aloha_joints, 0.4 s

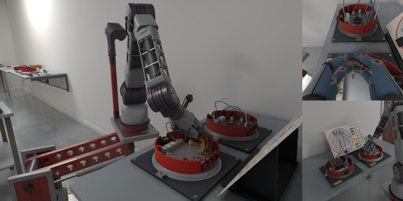R joints 96 27 113 40 74 -53, 430 -420 84, 66 31 -69, 41 -91 -2, 0, tips 18 -8 147, 18 8 147, -18 7 146, -18 -7 146. Torso joints 285. Base. Camera 23 -1037 414, 34 90 -27, 93 -36 -2
[1.672, 0.466, 1.971, 0.706, 1.287, -0.929, 0.00, 0.018, -0.008, 0.147, 0.018, 0.008, 0.147, -0.018, 0.007, 0.146, -0.018, -0.007, 0.146, 0.285, 0.000, 0.000, 0.000]

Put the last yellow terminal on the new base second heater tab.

[1.669, 0.477, 1.975, 0.711, 1.275, -0.937, 0.00, 0.018, -0.008, 0.147, 0.018, 0.008, 0.147, -0.018, -0.043, 0.096, -0.018, 0.045, 0.093, 0.285, 0.000, 0.000, 0.000]
